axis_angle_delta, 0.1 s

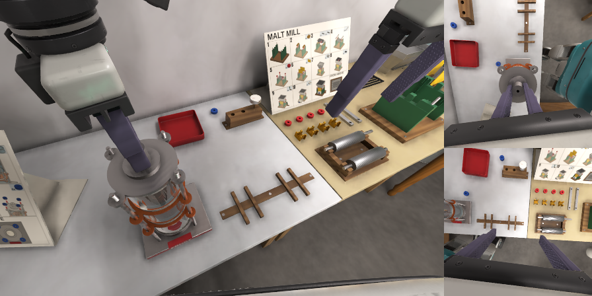R 404 -280 318, 13 4 -99, 26 -96 0, 120. L 331 115 291, 0 0 -100, -89 -46 0, 30. Base. Head -4 51. Camera 146 -5 523, 63 -4 -78, -7 -100 0

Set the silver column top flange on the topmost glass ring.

right position: 0.0 0.0 0.0
left position: -0.1 0.0 -0.4; rotation: 0.31 -0.70 0.64 0.1; gripper: 2.0
base: 0.0 0.0 0.0
